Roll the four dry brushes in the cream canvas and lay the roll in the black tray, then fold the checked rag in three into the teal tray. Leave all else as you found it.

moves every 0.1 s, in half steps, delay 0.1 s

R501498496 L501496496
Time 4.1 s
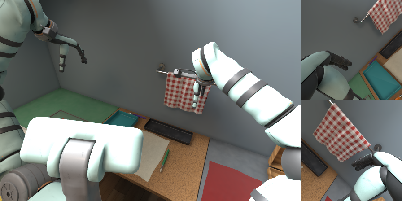C533 R546574372500600500543500590080t513490603i518589604m503590605e573556291 L434549384500600500457500409081t513510603i518411604m503410605e377561350

Lm500501500
Li498500500m500516499
Li497500500m500537488
Li496500500m501548468
Li497500500m502537463
Li498500500m501518471
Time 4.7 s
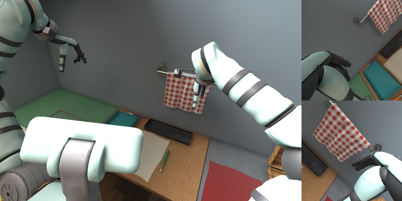C533 R546574372500600500543500590080t513490603i518589604m503590605e573556291 L434549384500600500457500410065t513510603i515411604m504454586e377561350

Lm501505487
Lm500502494
Lm500500496
Rm500499500
Ri498500500m500484499
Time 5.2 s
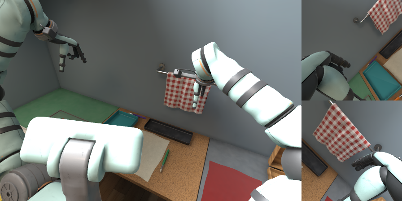C533 R546574372500600500543500590080t513490603i518589604m503590605e573556291 L434549384500600500457500410061t513511603i513411604m505464564e377561350

Ri496500500m500463488
Ri496500500m501452468
Ri497500500m502463463
Rm502482471
Rm501495487
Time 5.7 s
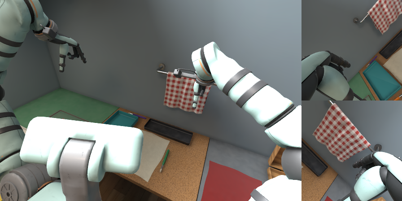C533 R546574372500600500543500590061t513490603i514589604m505539573e573556291 L434549384500600500457500410061t513511603i513411604m505463563e377561350

Rm500498494
Rm500500496
R498498498
R494500499501498504500
R487506504500494508500
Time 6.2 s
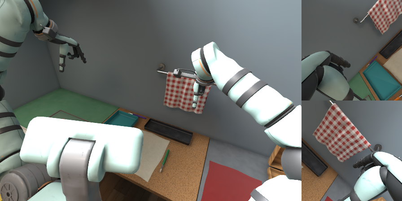C533 R545574373499600500542500591061t513489603i513589604m505537563e573556291 L434549384500600500457500410061t513511603i513411604m505463563e377561350

R478514506500492512500e502506509
R467520510500488520500e503506507
R455522511501486527500e506514509
R445524511501486535500e507518514
R436524512500484543500e509520514
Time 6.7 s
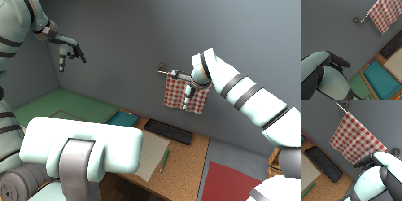C533 R535580376481598499532507594061t513489603i513589604m505537563e574558293 L434549383500600500457500410061t513511603i513411604m505463563e377561350

R427520510500484551500e511522516
R419512508500488561500e513526517
R417502508498494571500e513528517
R418490510494498580500e515532517
R426476514490504588500e516536520
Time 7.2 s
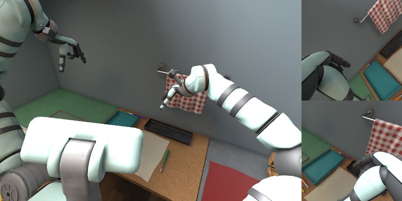C533 R512583379432573493514522597061t513489603i513589604m505537563e577563297 L434549383500600500457500410061t513511603i513411604m505463563e377561350

R441462521487514595500e517538518
R463452529480524600500e516542520
R490448541473532605500e519546516
R514442550466538609500e515542517
R529434549457538612500e511538516
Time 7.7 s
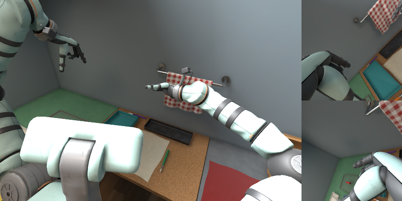C533 R500569389401489507501547588061t513489603i513589604m505537563e581573301 L434549384500600500457500410061t513511603i513411604m505463563e377561350

R540430543449536612500
R553446539443534613500
R562478539435534609500e505532515
R566514536428532604500e505536515
R562548529423530597500e507534514
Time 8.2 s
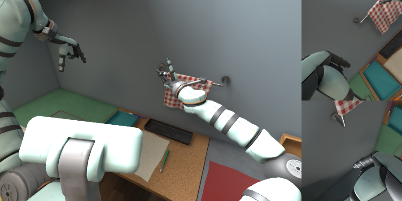C533 R516556403463430561461571558061t513489603i513589604m505537563e583580304 L433549383500600500457500409061t513511603i513411604m505463563e377561350

R548576514421530588500e501528515
R525612507418530565500e496528520
R493666507414526521500e478530540
R467708500409514488500e462540558
R473710480403514507500e464562556
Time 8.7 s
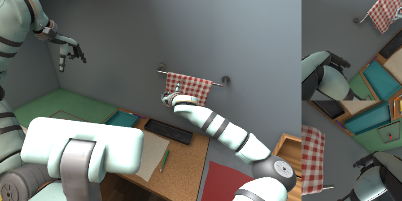C533 R524592409515490598434573518061t513489603i513589604m505537563e582589310 L434549383500600500457500410061t513511603i513411604m505463563e377561350

R500674467406536550500e480584539
R516628462418556573500e492584519
R517600456426560573500e498578508
R511584455432556564500e498572502
R504572458438552555500e496568499
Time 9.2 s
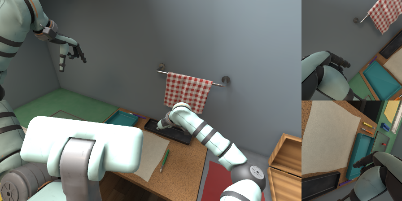C533 R525636398527573563406533502061t513489603i513589604m505537563e578609318 L434549383500600500457500410061t513511603i513411604m505463563e377561350

R500556459444546546500e496558497
R497546463449538539500e497552495
R500534467457530530500e495544495
R499526473465524523500e495536495
R500516480474518517500e495526497
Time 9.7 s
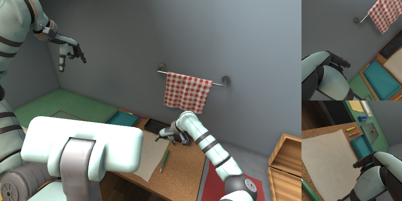C533 R524651387507599512405504530061t513489603i513589604m505537563e577625317 L434549384500600500457500410061t513511603i513411604m505463563e377561350

R501510484483512513500e496518497
R500504490491506506500e498510498
hold
hold
hold
hold
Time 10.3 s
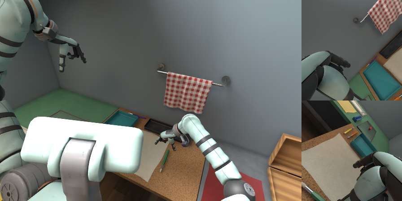C533 R523653384500600500407500538061t513489603i513589604m505537563e577629316 L434549384500600500457500410061t513511603i513411604m505463563e377561350

hold
hold
R501496496
R501494496
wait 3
L501498496
L504502499
L509506504502500502500
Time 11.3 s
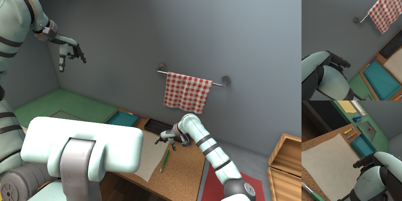C533 R524653384500600500407500537061t513489603i513589604m505537563e577629316 L434550384500600500457500409061t513511603i513411604m505463563e377561350

L516512509501500506500
L522520515499502506500
L527528520499502506500e515510527
L532534525500502508500e522514535
L535544527500504510500e522516535
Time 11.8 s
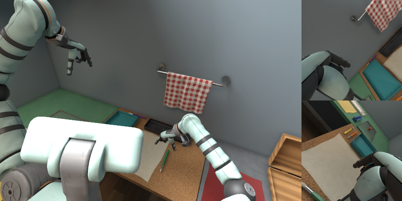C533 R524653384500600500407500537061t513489603i513589604m505537563e577629316 L438555388496600500457498410061t513511603i513411604m505463563e379562353

L539552530500506508500e521522537
L543560531500506508500e521528539
L543570531498508508500e522536543
L543578531498510508500e522544545
L541586531499510506500e520552545
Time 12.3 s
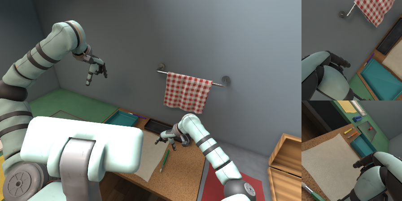C533 R524653384500600500407500537061t513489603i513589604m505537563e577629316 L449571397487599499452493412061t513511603i513411604m505463563e385569364

L539594528498510502500e516562544
L536600526498512500500e512574543
L531604520496512497500e509580538
L525608515497512495500e502586533
L518608510497510493500e496592522
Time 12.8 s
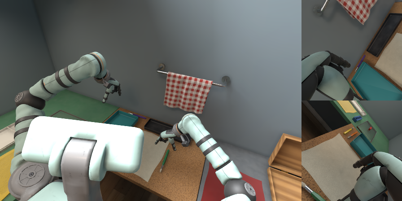C533 R524653384500600500407500537061t513489603i513589604m505537563e577629316 L459599405484599499443490418061t513511603i513411604m505463563e388587375

L511606506496508491500e491600515
L504604503496506487500e487606505
L494600499497502485500e477604491
L484594497499500485500e473600480
L475586493501496486500e466596469
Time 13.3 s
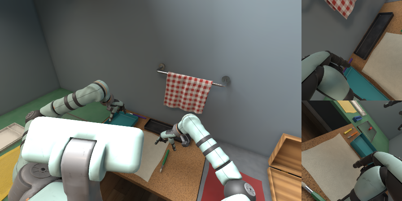C533 R524653384500600500407500537061t513489603i513589604m505537563e577629316 L462629408495600497437494422061t513511603i513411604m505463563e383613376

L467580491501494486500e464590458
L459572492502492488500e461580449
L453564491504488491500e460572443
L447556487506486491500e460562437
L443548489507486495500e460548435
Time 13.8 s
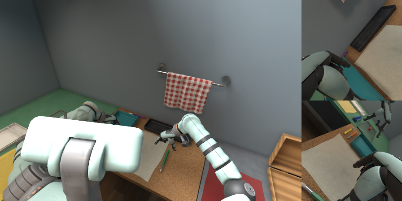C533 R523653384500600500407500537061t513489603i513589604m505537563e577629316 L453650406508600499442504419061t513511603i513411604m505463563e371637363

L441542488507486497500e464540434
L442534486508486500500e466532434
L442526484508486502500e468522438
L446520485508488502500e473514443
L451516488507490504500e475508450
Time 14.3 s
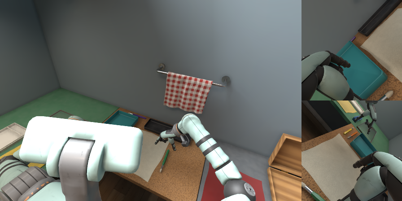C533 R523653384500600500407500537061t513489603i513589604m505537563e577629316 L436661404511599508454512412061t513511603i513411604m505463563e361647344

L458510487507490504500e480502457
L465506489507492504500e484500466
L473502491505494505500
L481500492
L491498496502498502500
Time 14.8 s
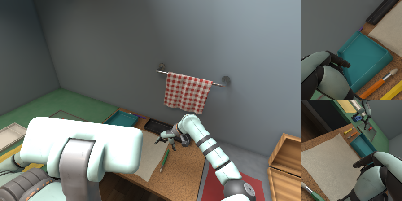C533 R523653384500600500407500537061t513489603i513589604m505537563e577629316 L425665401508599515461517410061t513511603i513411604m505463563e355648332

L496498497
hold
hold
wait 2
L503494496
L503492495
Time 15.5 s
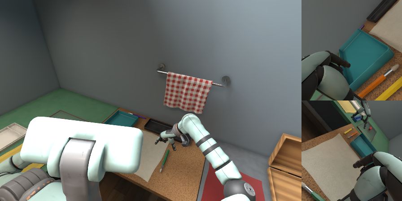C533 R523653384500600500407500537061t513489603i513589604m505537563e577629316 L423665401507598516461517409061t513511603i513411604m505463563e354648331

hold
hold
R502510498t500502501i500498501 L500510498t500498501i500502501
R504528501t500507501i500493501 L498524498t500493501i500507501
R507552504t500510498i499489496 L498534500t500490498i499511496
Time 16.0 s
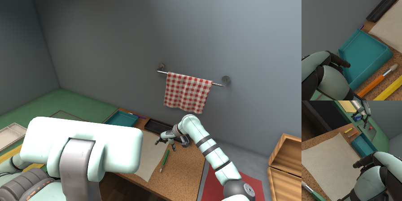C533 R524655384500600500407500537060t513490603i513588604m505537563e577630316 L424667401507598516461517409060t513510603i513412604m505463563e355649330

R511572506t500512494i500488492 L498538500500502500500t500488494i500512493
R511578508i500491489 L498534498i500512487
R509576506i500493488 L500526498i500506492
R507558504502500500500t497499492i500497494 L500514498t497501492i500503494
R505536503i500497496 Li500502497
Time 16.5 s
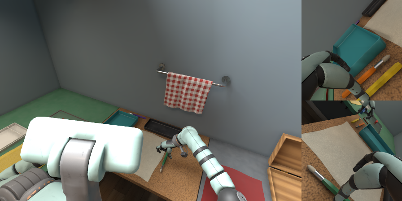C533 R526675387500600500407500537032t513508607i513570594m505537563e574640314 L423676401507599516461517410032t513492607i513430594m505463563e356654326

R504516501t499499488 Lt499501487
Rt499501493 Lt499499493i500501499
Rt500503495 Lt500497495
Rt500501501i500497500m500500499 Lt500499501i500502500m500500499
Rt500500499i499500500 Lt499500500i499500500m501500500
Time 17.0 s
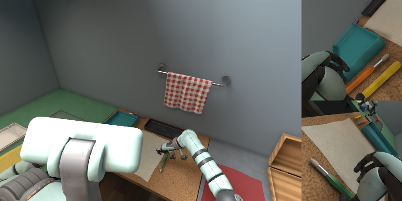C533 R527678387500600500407500537031t513509592i513569591m505537563e573643313 L423676401507599516461517410031t513491592i513432591m505463563e357655326

Rt500501499i500501500 Lt500499499
Ri500501500 Li500499500
Rm500500501
Lm499500500
hold
Rt500501499i500497500 L500498498t500499500i500503500
R505502497500496500500t501507499i501495500 L500504498500502498500t500495499i500505500
R509508496500494500500t501509499 L500514498
R507510497t500505500i500495500 L500530498t501495500i501505500
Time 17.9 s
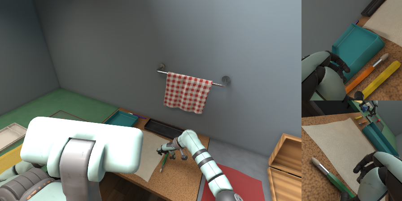C533 R527679387500600500407500536025t514513591i513565591m505537563e573643313 L423678401508598516460517410026t513488591i513435591m505463562e357655325

R503512496i500495500 L500542498i501505500
R501516496i500495500 L500538498t500497500i500505500
R500520498t500501500 L500530498t500498500i500505500
R500520498t500502500 L501518496i500505500
R501518496t500500499 L501508496t500498500i500505500
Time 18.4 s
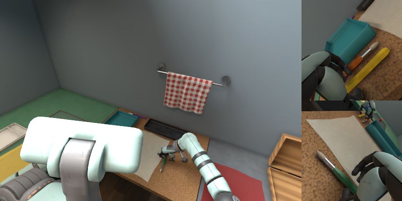C533 R528684387500600500406500535018t513517591i514559591m505537563e572646312 L423688401508598516460518410018t513483590i514442592m505463562e359660321

R500514498t500502499i500497499m500500499 L500506498t501497500i501505500
R500512500t501501500i500500501 Lt501496501i501505500
R502510500i500499500 Lt501496500i501505500
R502506500t501501500i500501500 Lt501496500i501504500
R500502498t500501500i500501500m500500501 Lt501496501i501504501
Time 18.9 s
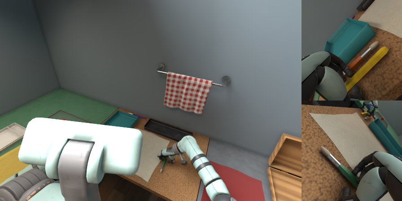C533 R528689387500600500406500535015t514519590i514558592m505537562e571648312 L423688401508598516460518410010t514478590i515448591m505464562e359661320

Li500504501
Lt501497501i500505500
Li499500500
Ri500501501 Lt500499500i500502498
Ri500502501 L500502500t501497499i501504497m500500498
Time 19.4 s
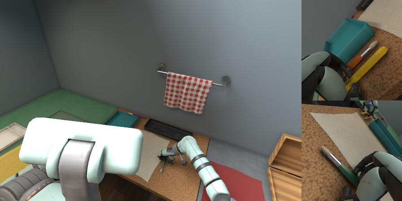C533 R528689387500600500406500535014t514520590i514558591m505537563e571648312 L423688401508598516460518410005t514475590i515451592m505464562e359661321

L500494500i501506497m500500497
L500484500t501497499i501506497
L500472498t500496499i501506498m500500497
R500498498 L501462496
Ri499502502 L500446498m500500497e492482519
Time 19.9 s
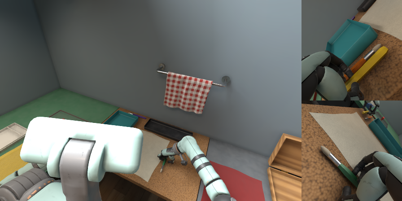C533 R528689387500600500406500535014t514520590i515558591m505537563e571648312 L423685401508598516460517410003t515474590i515452591m505463559e359659322

L500440498
Ri499502502 L502460498
L502484498m500500498
hold
Ri499503501
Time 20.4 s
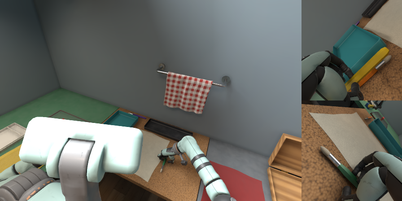C533 R528689387500600500406500535014t514520590i514558592m505537563e571648312 L423675401508598516460518410003t514474590i515452592m505463556e357655326

Lm500500498
hold
R500500498t500505500i500496500 L510498500500500502500
R500502498 L528496504497500504500m500499499
Ri500495500 L556494507493502503500
Ri500495500 L585492511489502504500
L607492515487502505500e573508613
